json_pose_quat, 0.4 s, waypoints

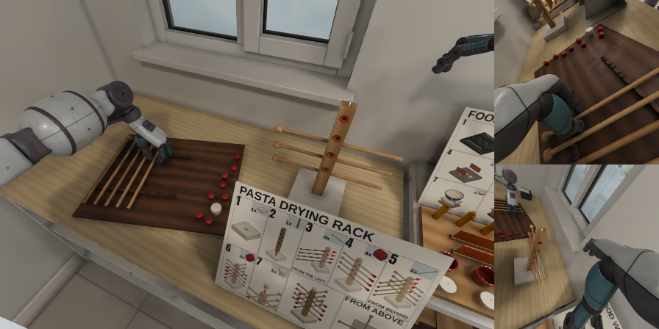R 706 -295 426, 1 0 -100, 78 63 1, 119, tips 21 -44 130, 30 160 131, 5 160 132. L 691 532 33, -3 20 -98, -15 97 21, 13, tips 21 -41 153, 34 -74 155, 9 -74 155. Base. Head 17 48. Camera 190 22 685, 64 19 -74, 29 -96 0
{"right": {"position": [0.706, -0.295, 0.426], "rotation": [0.002, 0.430, 0.903, 0.003], "gripper": 0.119, "thumb": [0.021, -0.044, 0.130], "index": [0.030, 0.160, 0.131], "middle": [0.005, 0.160, 0.132]}, "left": {"position": [0.691, 0.532, 0.033], "rotation": [0.006, 0.078, -0.992, -0.103], "gripper": 0.013, "thumb": [0.021, -0.041, 0.153], "index": [0.034, -0.074, 0.155], "middle": [0.009, -0.074, 0.155]}, "base": [0.000, 0.000, 0.000], "head": [0.291, 0.835]}

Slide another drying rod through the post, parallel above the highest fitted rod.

{"left": {"gripper": 0.000, "thumb": [0.021, -0.047, 0.153], "index": [0.033, -0.068, 0.154], "middle": [0.009, -0.069, 0.154]}, "head": [0.285, 0.835]}
